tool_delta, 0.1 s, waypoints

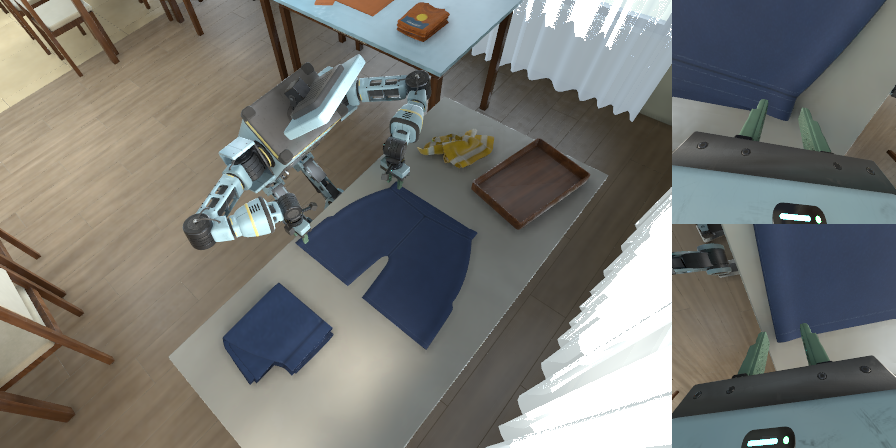R -290 1363 806, 0 100 0, 73 0 -68, 44. L 88 1363 1037, -1 100 0, -72 -1 69, 44. Base. Camera 1404, -9 84 53, 99 11 0

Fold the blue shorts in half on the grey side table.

R499498512500500500500 L498501512500500500500 B500500500
